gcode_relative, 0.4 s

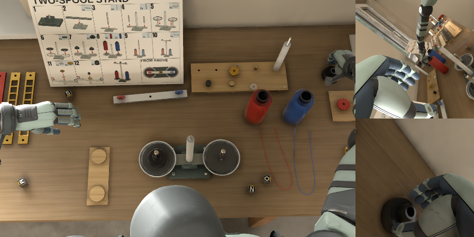R 644 -458 791, 0 0 -100, 100 -1 0, 46, tips 13 10 105, 18 69 105, 3 68 105, -11 69 102. L 382 282 1072, 9 -41 -91, -18 89 -42, 45, tips 13 -11 105, 18 -68 106, 3 -68 106, -10 -69 102. Base. Camera 77 30 1935, 35 0 -94, -3 -100 -1

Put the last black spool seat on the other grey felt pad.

T1 G91 G1 X0.0 Y0.0 Z0.0 A0.0 B0.2 C0.0 S36.5
T1 M100 (thumb) 0.0 5.2 0.0
T1 M100 (index) 0.0 -5.2 0.0
T1 M100 (middle) 0.7 -4.6 0.0
T1 M100 (ring) 0.0 -5.0 0.0
T2 G91 G1 X0.0 Y0.0 Z0.0 A0.0 B0.0 C0.0 S45.4
